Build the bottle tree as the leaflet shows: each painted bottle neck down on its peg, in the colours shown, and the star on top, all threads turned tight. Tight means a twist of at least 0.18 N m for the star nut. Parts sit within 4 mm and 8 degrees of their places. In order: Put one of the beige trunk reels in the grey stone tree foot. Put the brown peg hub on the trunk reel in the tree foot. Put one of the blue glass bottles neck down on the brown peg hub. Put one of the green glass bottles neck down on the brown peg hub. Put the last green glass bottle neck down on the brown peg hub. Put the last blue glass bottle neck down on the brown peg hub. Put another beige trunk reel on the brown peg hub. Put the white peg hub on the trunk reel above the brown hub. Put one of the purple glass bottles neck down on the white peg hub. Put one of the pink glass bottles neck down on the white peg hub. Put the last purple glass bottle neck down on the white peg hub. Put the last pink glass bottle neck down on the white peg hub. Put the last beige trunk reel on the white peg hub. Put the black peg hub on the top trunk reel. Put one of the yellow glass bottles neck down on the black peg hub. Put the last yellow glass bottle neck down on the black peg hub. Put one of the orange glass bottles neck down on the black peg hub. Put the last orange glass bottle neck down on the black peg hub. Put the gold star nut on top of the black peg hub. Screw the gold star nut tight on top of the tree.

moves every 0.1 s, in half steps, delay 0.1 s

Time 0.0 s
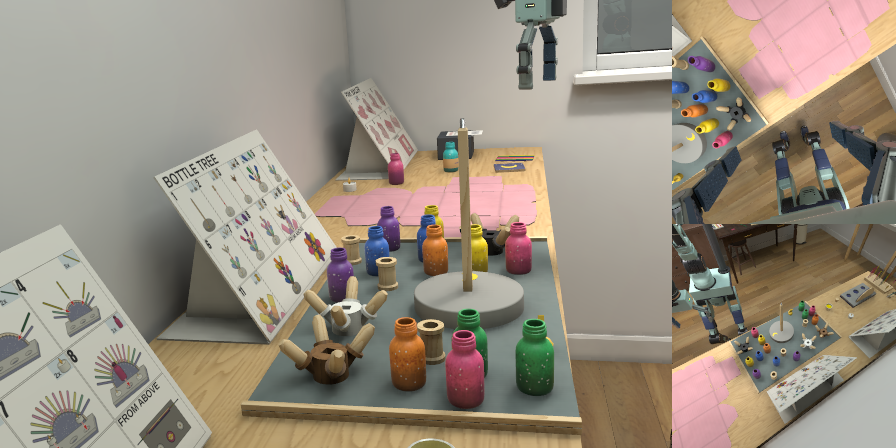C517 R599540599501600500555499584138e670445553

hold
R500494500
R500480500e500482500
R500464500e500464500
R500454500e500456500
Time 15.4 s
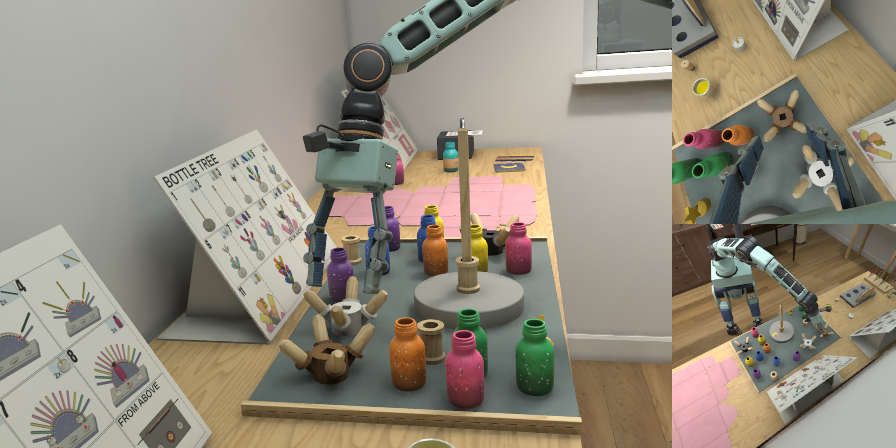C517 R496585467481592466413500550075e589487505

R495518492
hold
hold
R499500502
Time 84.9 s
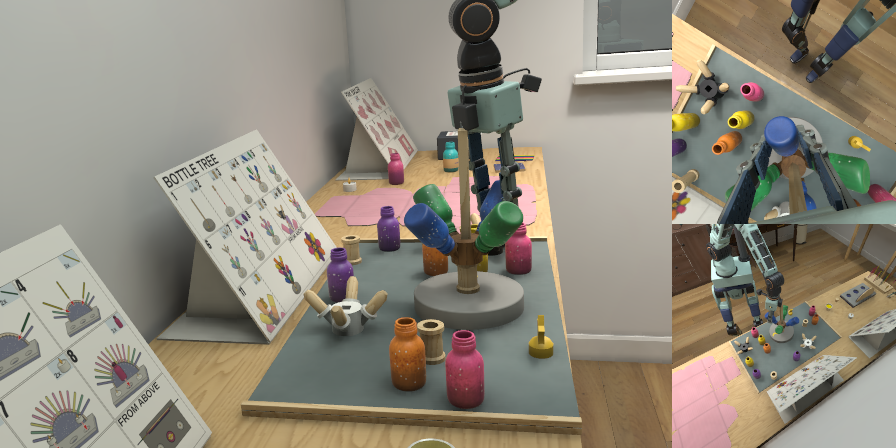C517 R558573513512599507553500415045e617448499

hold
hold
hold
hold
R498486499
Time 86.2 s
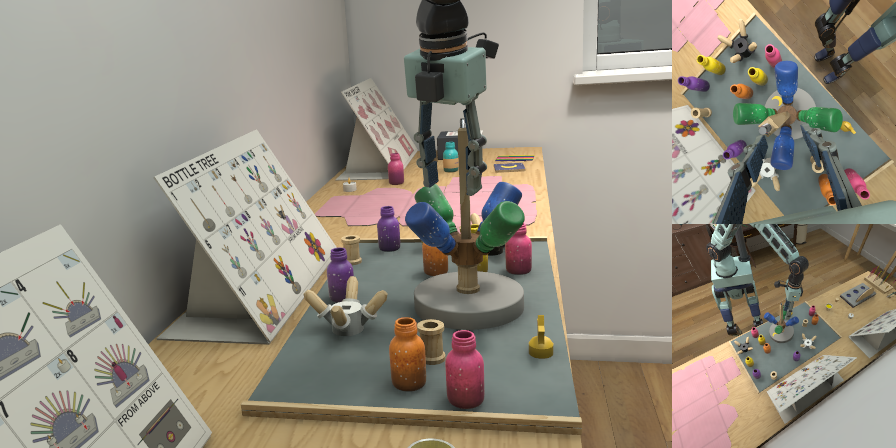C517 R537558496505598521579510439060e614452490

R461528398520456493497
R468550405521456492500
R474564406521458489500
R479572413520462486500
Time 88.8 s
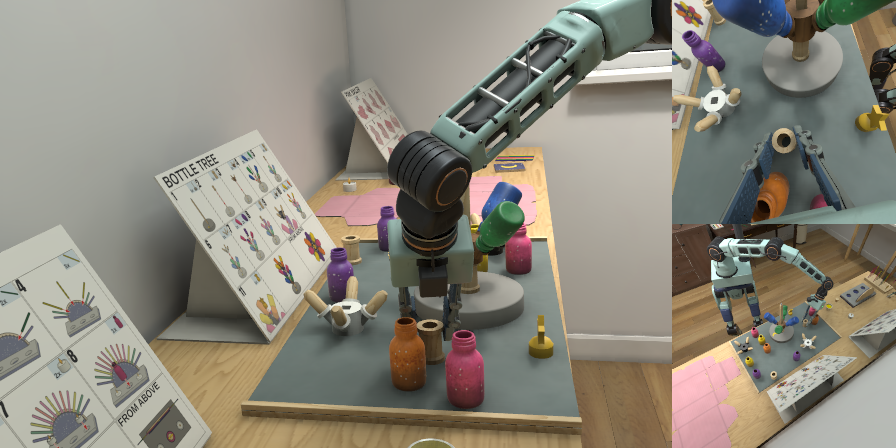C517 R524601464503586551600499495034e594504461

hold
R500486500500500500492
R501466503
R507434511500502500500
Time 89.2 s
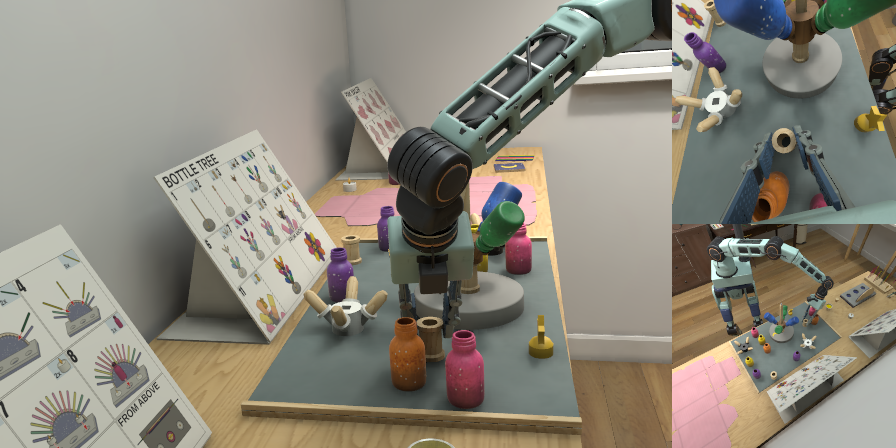C517 R524599464503586551600500496034e595503461

R513408522500504500500
R519392535498506499500
R524388546498508499500
R529384554501508498500e528406542
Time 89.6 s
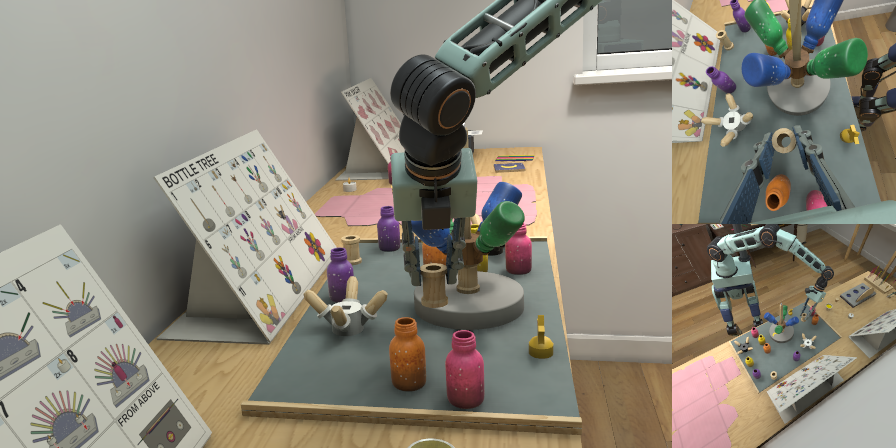C517 R527579469503587550600500493034e598487464

R530384555501508498500e533414543
R527388556501508498500
R526386557501508498500
R526390557501508498500
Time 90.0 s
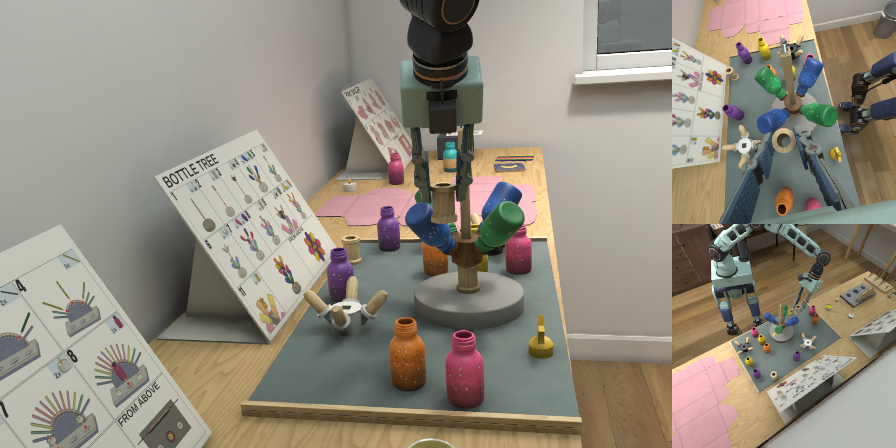C517 R533554482506587549599500487034e606466473

R527392560501508498500
R528396563501508498500
R528402563501508498500
R525422556504508498500
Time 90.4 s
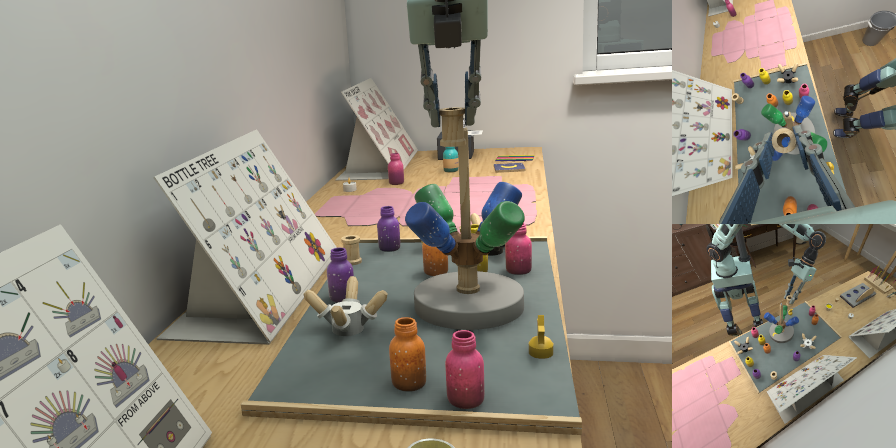C517 R540531495509587548598500482034e615453481

R521450547504506498500
R514486531503504499500
R507514516
R501516505
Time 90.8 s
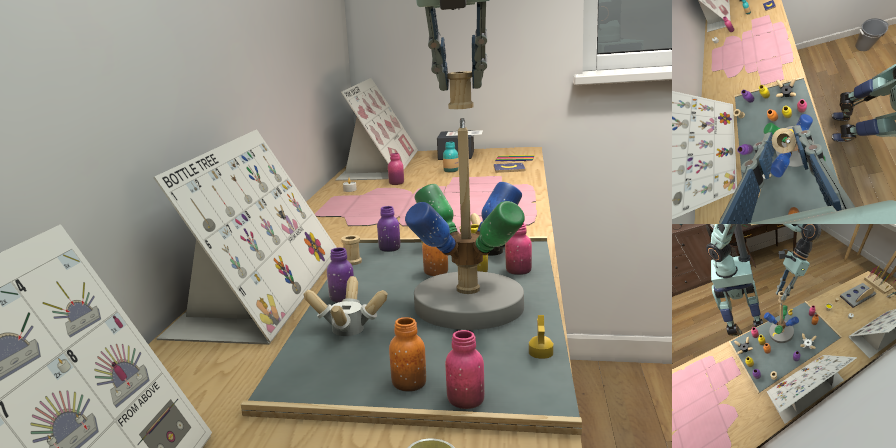C517 R544523504511586549598500478034e621448486

hold
hold
hold
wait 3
R502510501
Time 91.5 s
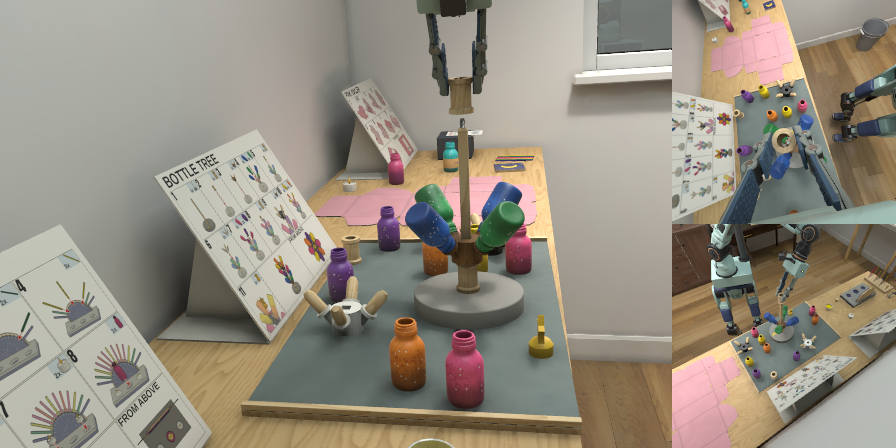C517 R544524504511586549598500478034e621448486

R503518499
R501524498
R500522500
R500520500
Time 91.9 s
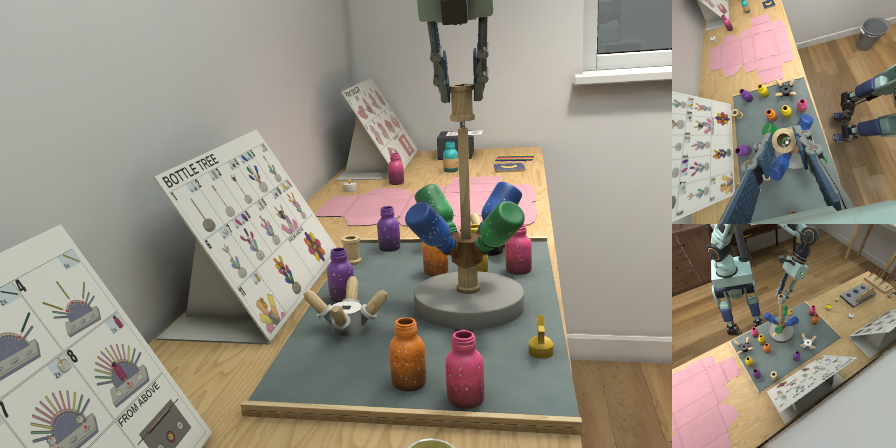C517 R544528504511586549598500478034e620448485

R500518500
R500516500
R500512500
R500506500
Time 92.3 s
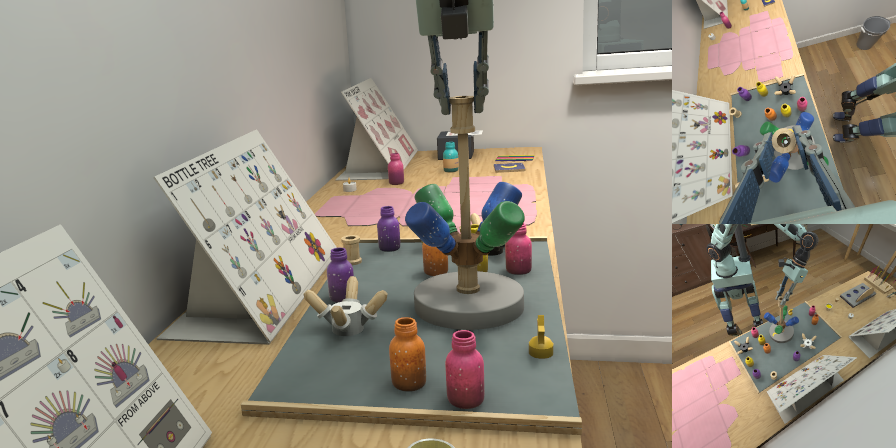C517 R544532504511586549598500478034e619449485

hold
hold
R500512500
R500528500
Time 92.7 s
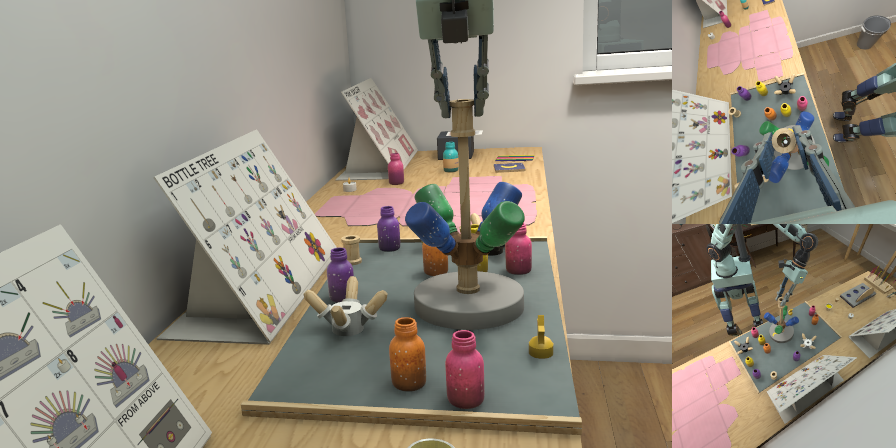C517 R544532504511586549598500478034e619449485

R500552500
R500570500
R500580500
R500582500
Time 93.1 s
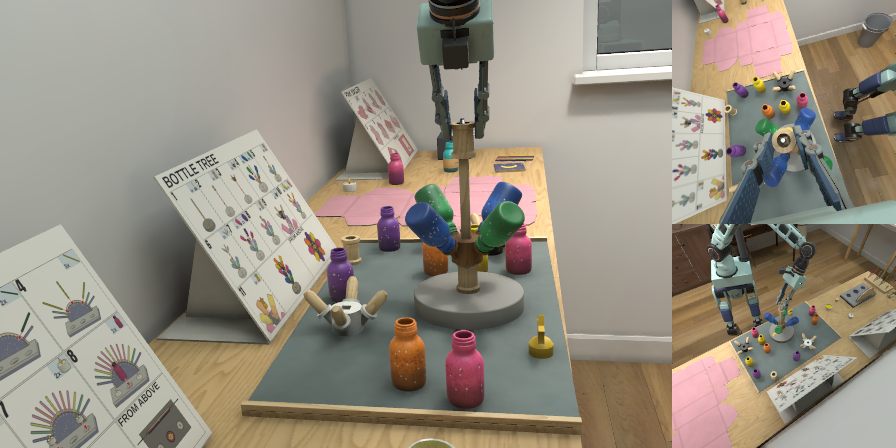C517 R544543504512586550598500478034e617451484

R501582498498500499500
R501582498
R500574500
R500566500
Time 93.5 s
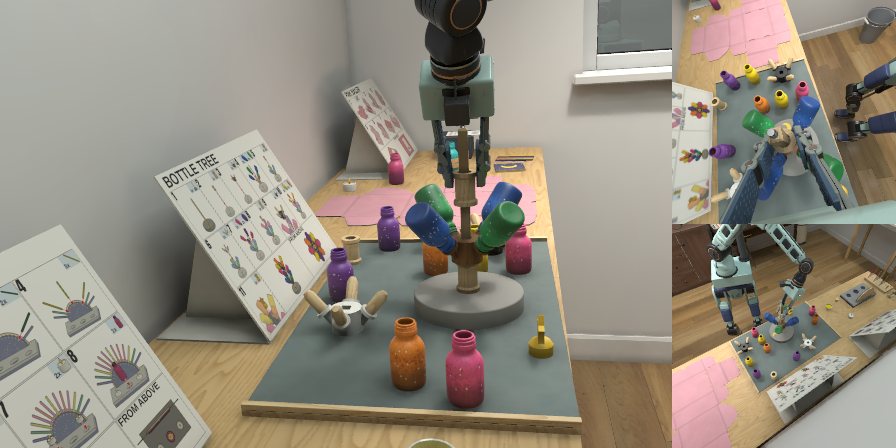C517 R544561504512586549597499478034e611457482

R500546500
R500530500
hold
R500504500
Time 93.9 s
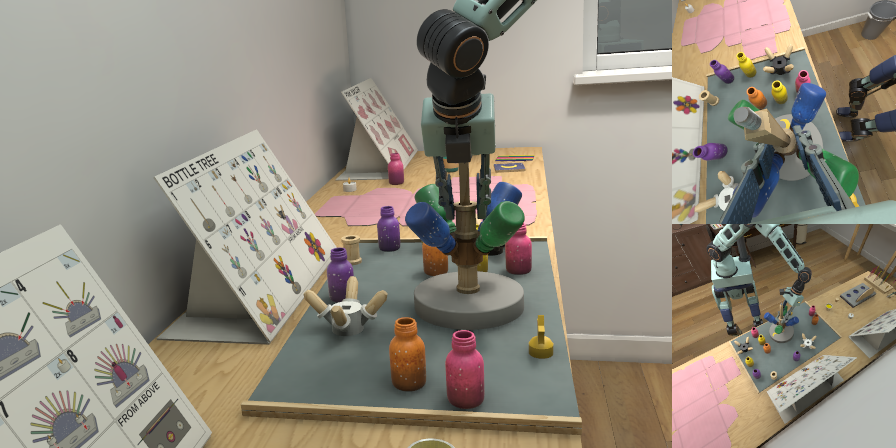C517 R544572504512586549598499478033e607462481

Re498500508
hold
hold
R500498500500500500518
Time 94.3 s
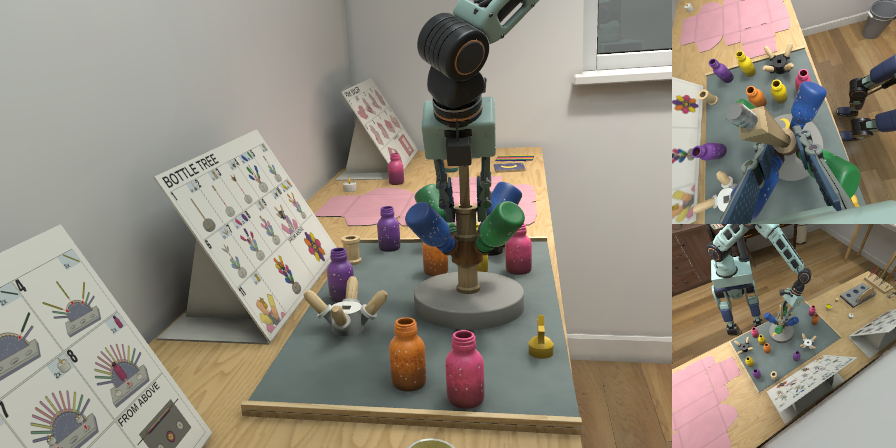C517 R544572504512586549598499478033e607462482

hold
R500498500
hold
hold
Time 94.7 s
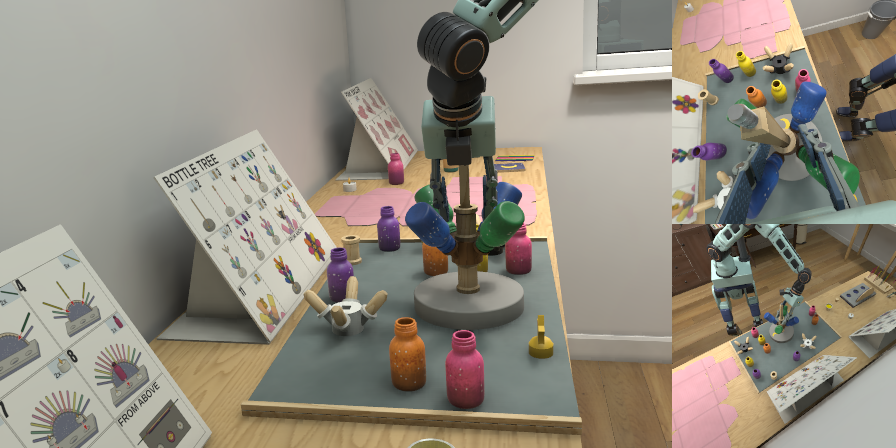C517 R544572504512586549598499478052e607462482

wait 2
R498488492
R496472484
R489446468497498501500
R476428454495492501500
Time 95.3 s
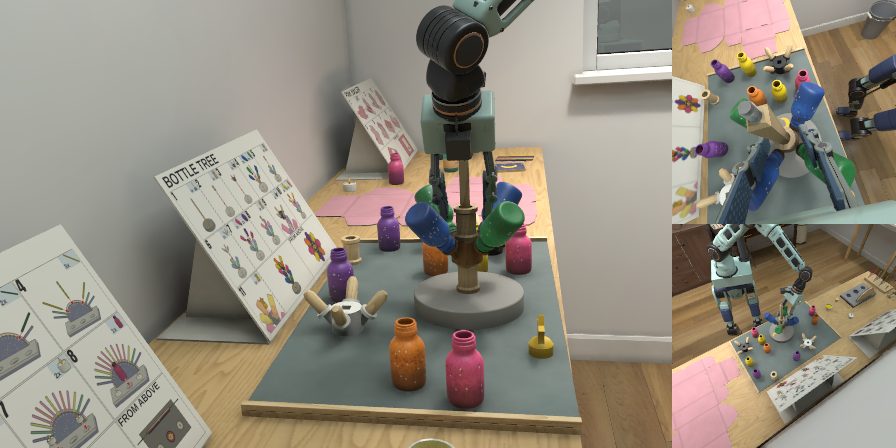C517 R544569502512586549598499478052e608461481

R454436447492482502500
R429456444489472503512
R408490448490464501500
R393514453490458501523
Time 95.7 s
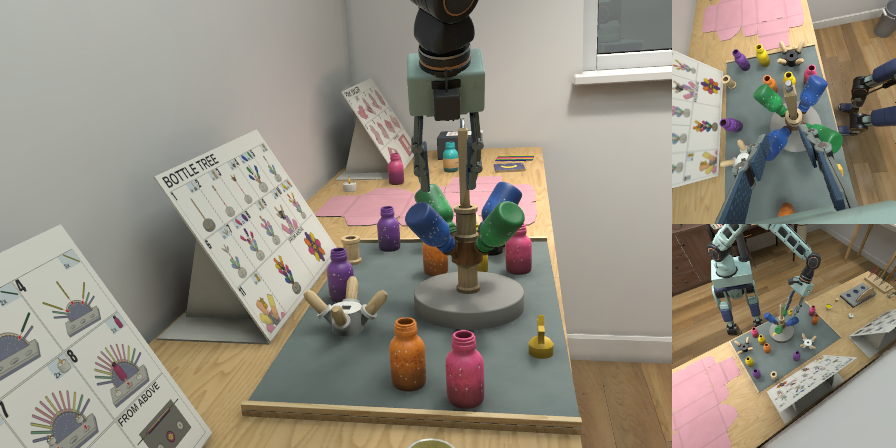C517 R534556491504589545600500491052e609460481

R390536458492452502500
R394554467494450503500
R410580484498448503500
R432602502502450501500
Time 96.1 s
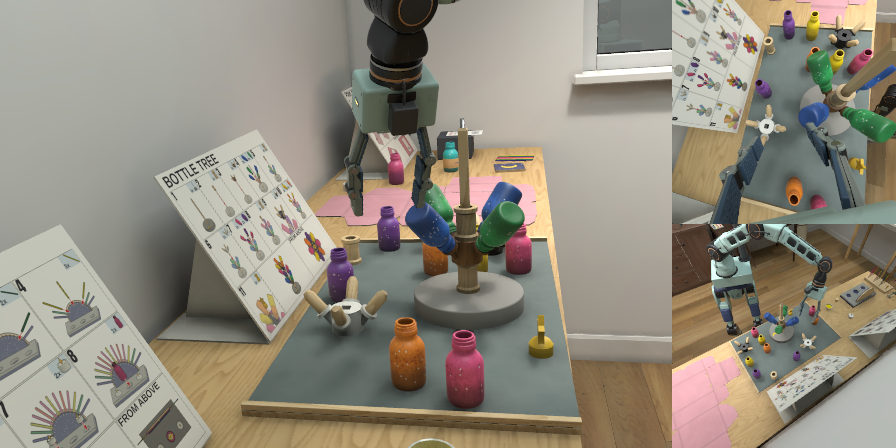C517 R511562482491592538597500524075e599474480

R458604519503460502500
R475598527502474501500
R486572524502486501500
R493546517
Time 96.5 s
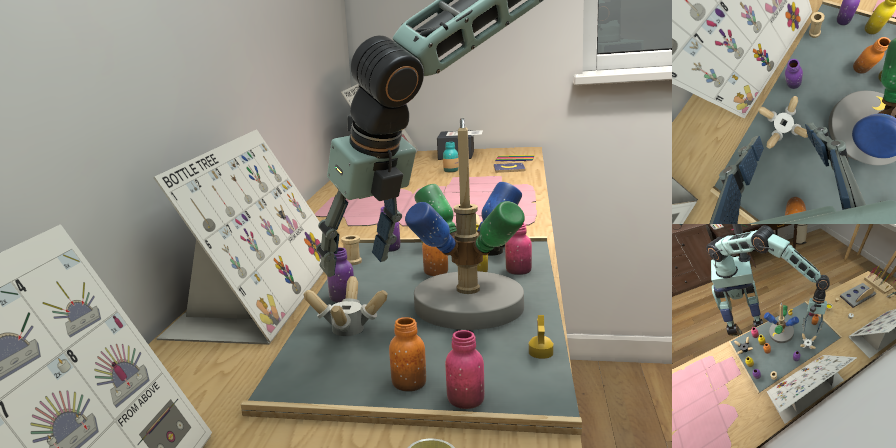C517 R501583485481591536586498551075e592486481

R498520508
hold
hold
hold
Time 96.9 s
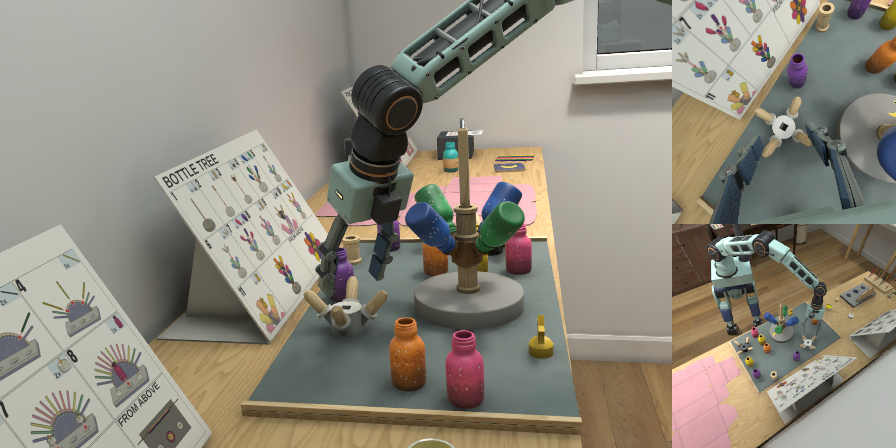C517 R500589487479591536585499553075e591488482

hold
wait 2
R498514503
R494528510
R490544517
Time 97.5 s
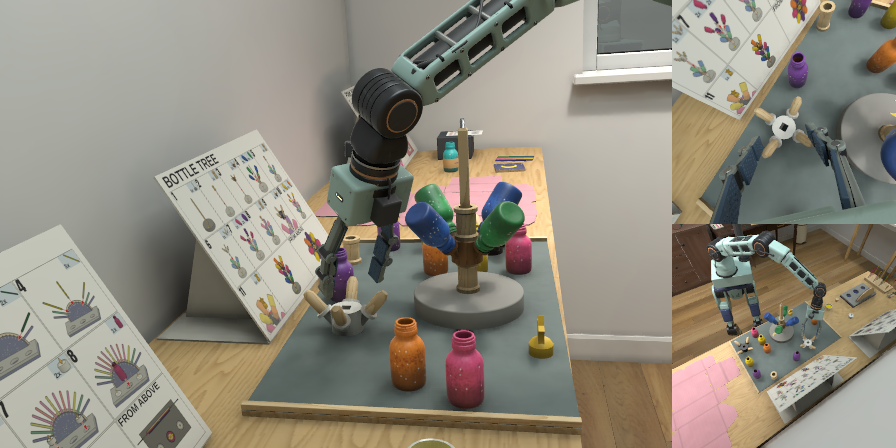C517 R499591487479591536585499553075e591489482

R487550518
R489542514
R494526510499500502465
R497512505
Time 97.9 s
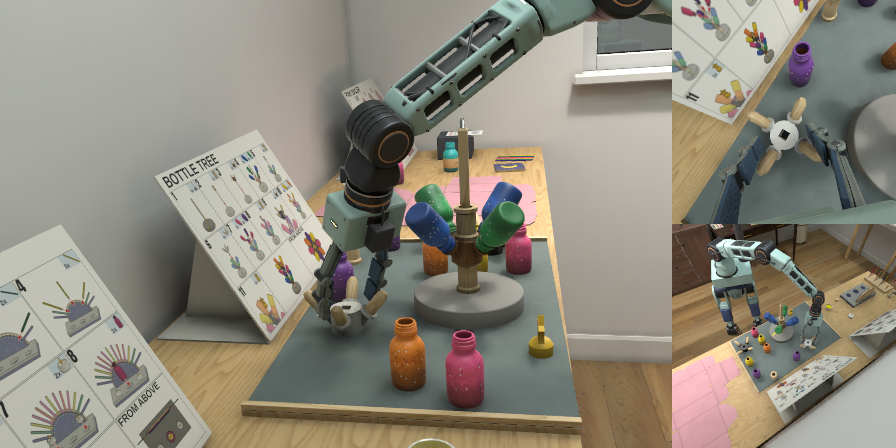C517 R497600491479591536585498553075e588497483

R498506503
hold
hold
hold
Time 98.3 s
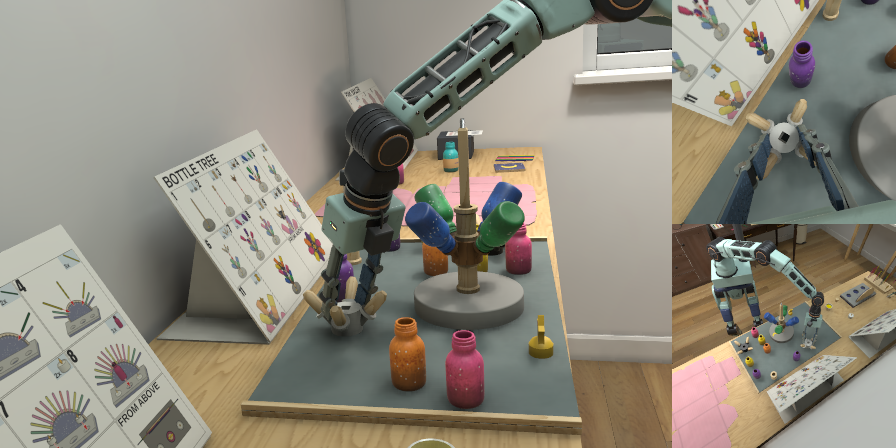C517 R497601491479591535585499553047e588498483

R502492501
R503474499500500500492
R501440498e512458512
R505412496499502502500
R513394498497504501500
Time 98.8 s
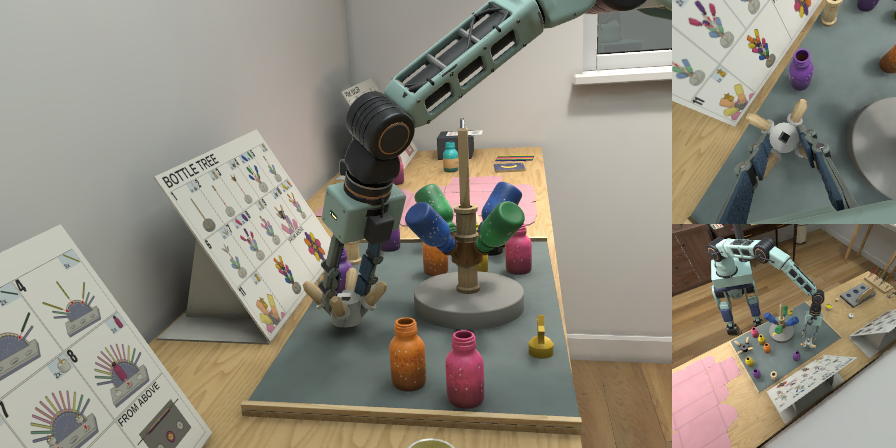C517 R497595491478591535585500553047e589493484

R523386497497502501500
R534384501497502501500
R547388507
R559396514
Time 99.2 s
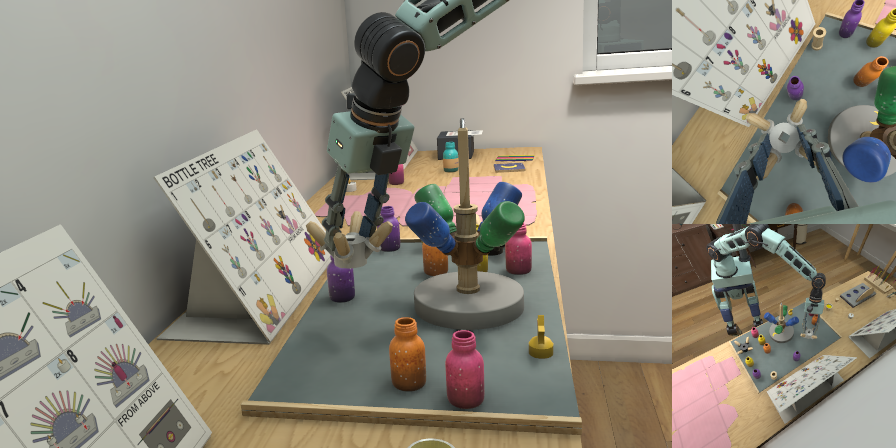C517 R502571491477591534586502552047e597474487

R569400517
R574406520502500497500
R576410521
R578410521502498497500
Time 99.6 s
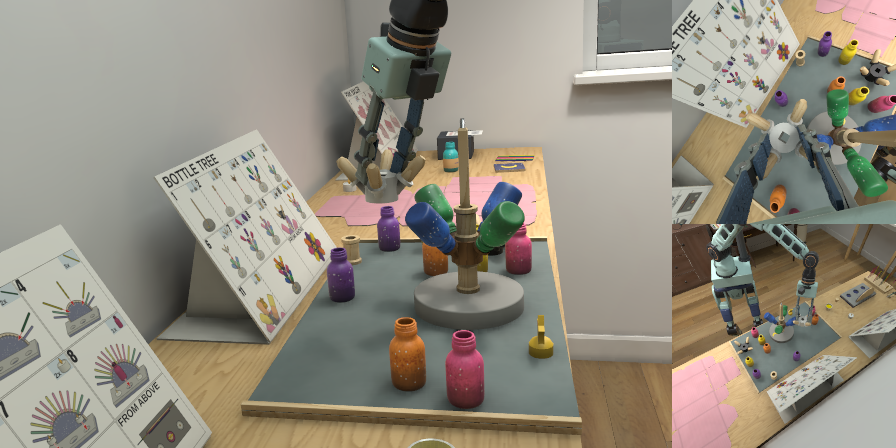C517 R516549494477591534586502552047e611455490

R581412520
R580414522
R576422521500500496500
R567442521
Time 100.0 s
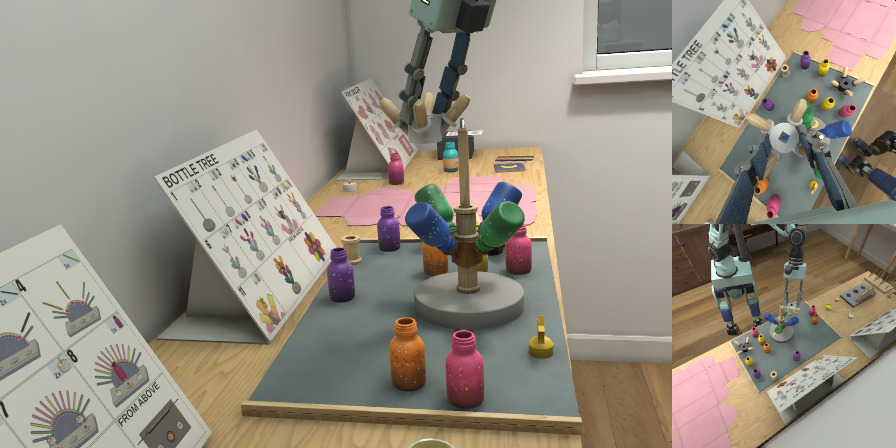C517 R533530499477591534585502553047e630440494

R554466518502500497500
R534496513
R516516505502500497500
R503518502
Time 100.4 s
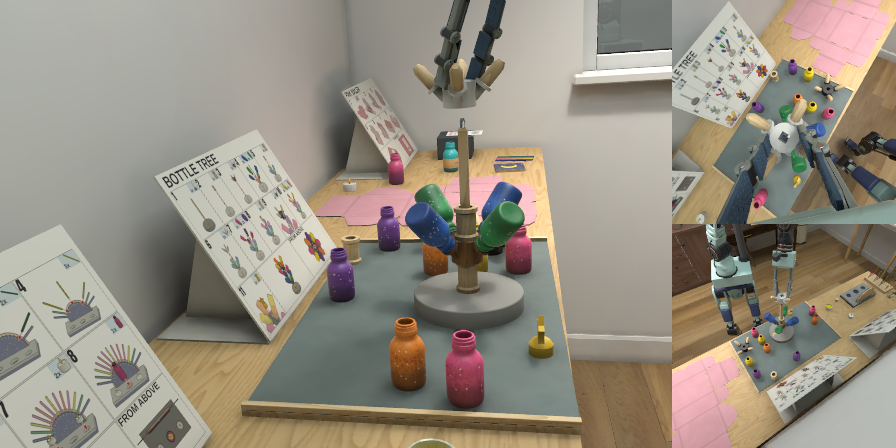C517 R545522503478591534585500553047e642435497

hold
hold
hold
hold
hold
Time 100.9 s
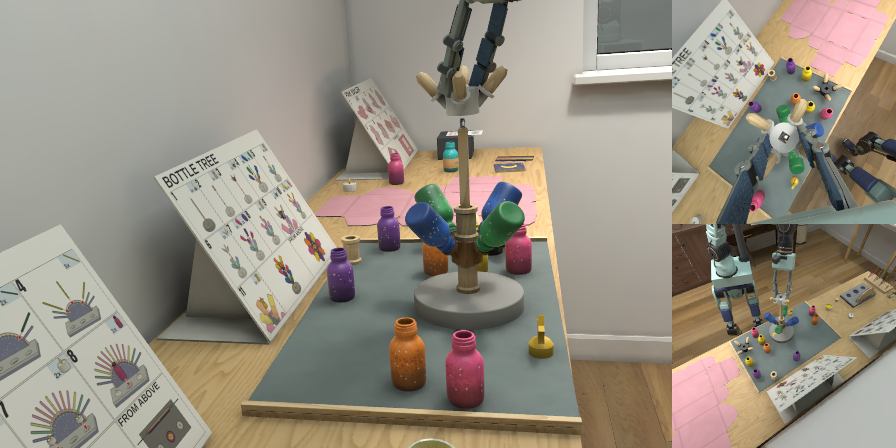C517 R545524503479591535585499553047e642435496

hold
R500512500
R500524500501498503500
R500528500
R502524501500500500500
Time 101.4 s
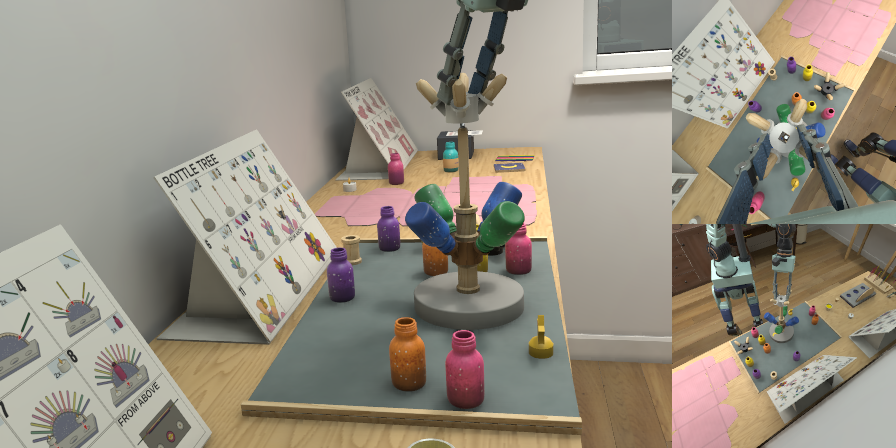C517 R545528503478591535584499554047e641435496

R500520500
R500518500
R500510500
hold
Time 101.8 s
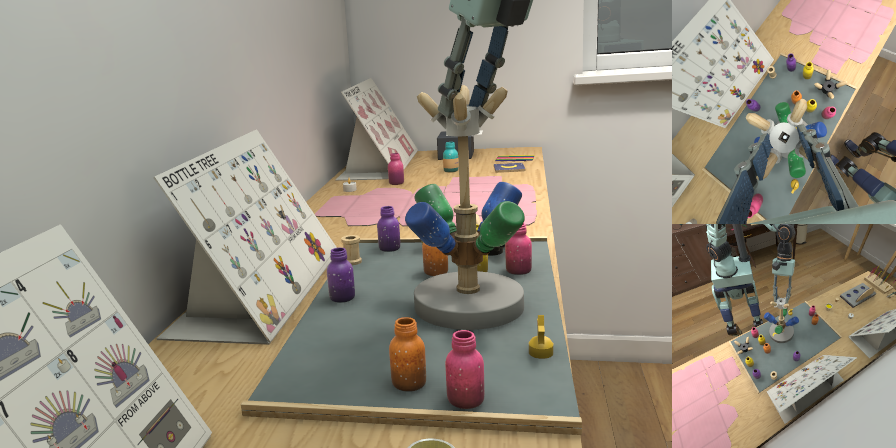C517 R545532503479591535585499553047e640436496

R500500500
hold
R500502500
R500510500
R500524500
R500544500
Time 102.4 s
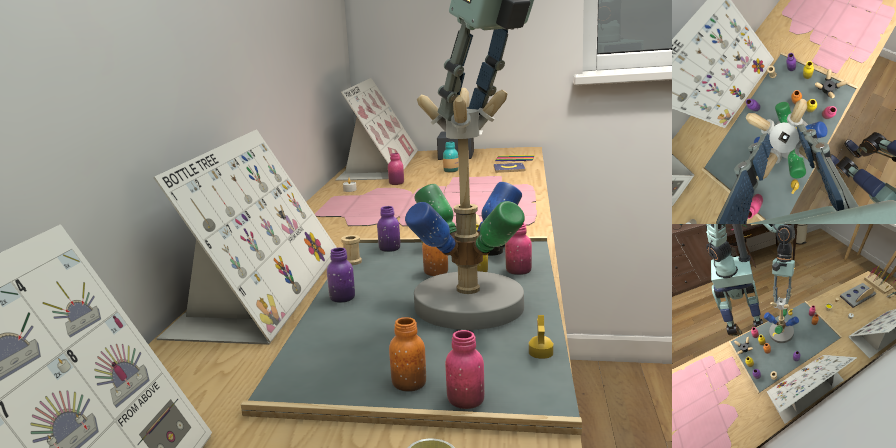C517 R545533503479591535585499553047e639436496

R500562500
R500572500
R502576501
R500568500
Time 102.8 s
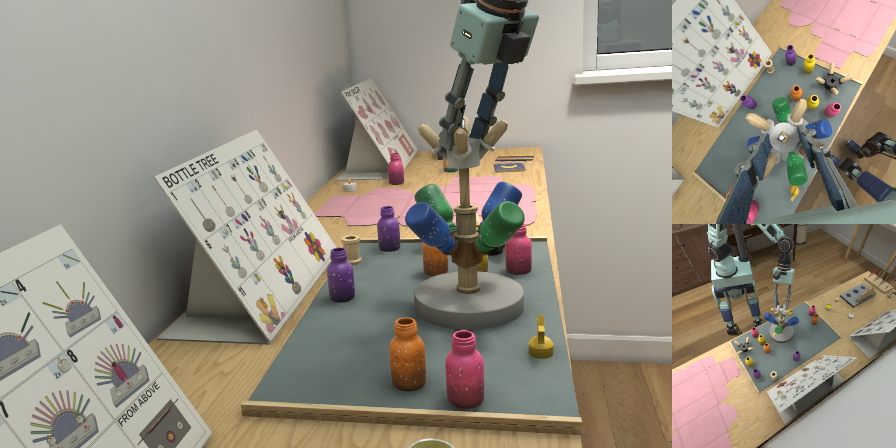C517 R545546503479591535585499553047e634438495

R501558498
R501540498
R502524501
hold
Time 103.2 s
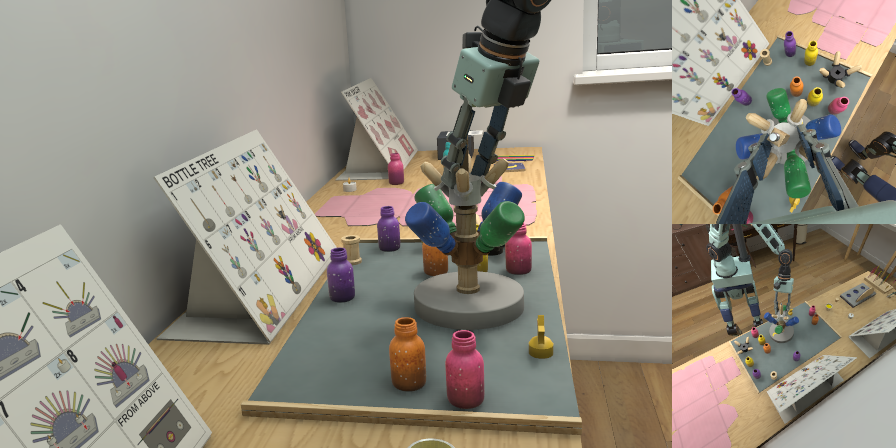C517 R545558503479591535584499554047e628441493

R500502500
hold
hold
R500500500500500500523
R500498500
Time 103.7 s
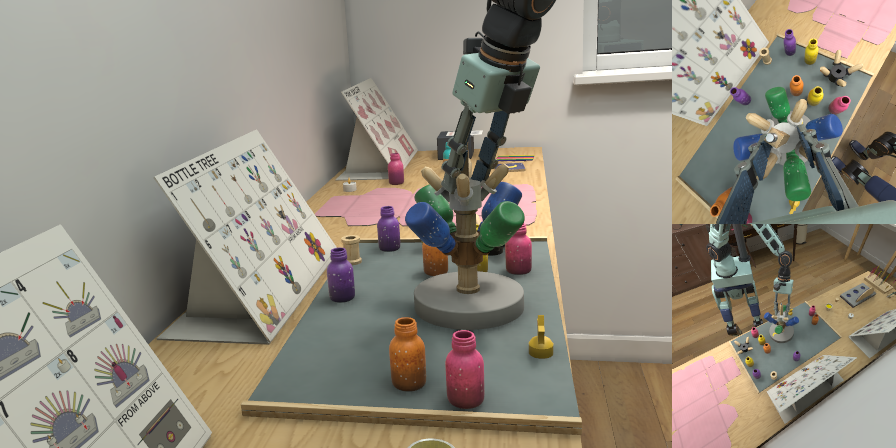C517 R545560503478591535584499554047e628442493

hold
hold
hold
hold
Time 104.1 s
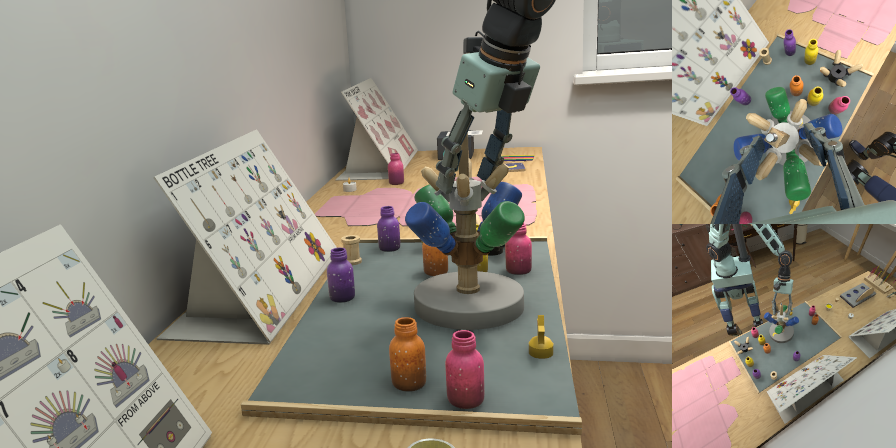C517 R545559503479591535584499554070e628442493

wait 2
R503486495
R503470490500496500500
R493452496495482497500
R481448509490466494500
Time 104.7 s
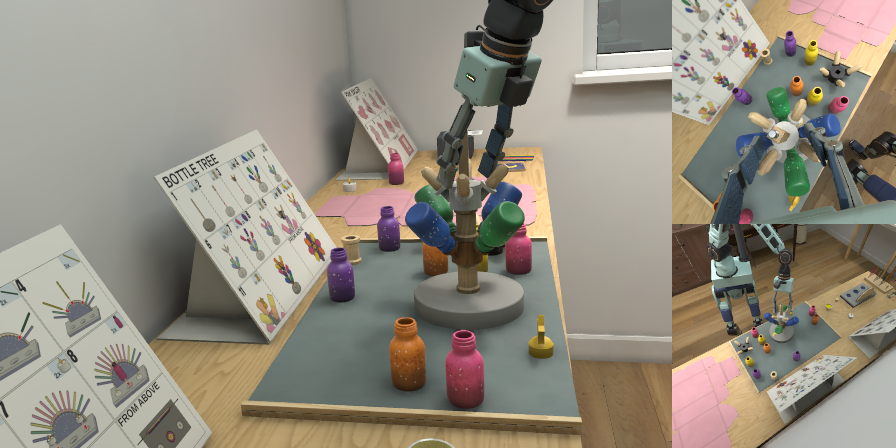C517 R546556502478591535584500555070e630440493

R465460524485454494500
R456478532481446496500
R447494534481444500500
R445506537484442504496
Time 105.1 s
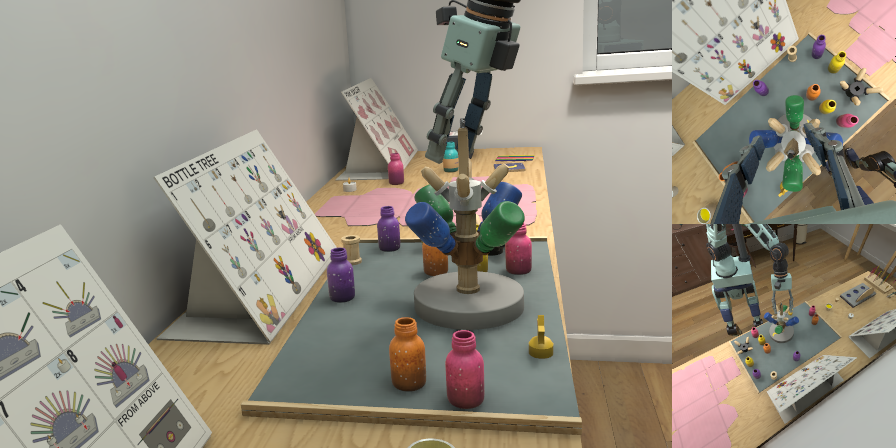C517 R539548506474595517562503578070e633438503

R446516536483442509500e473524589
R446524536484442511494e472534602
R446532540485438517500
R448540541485434521497
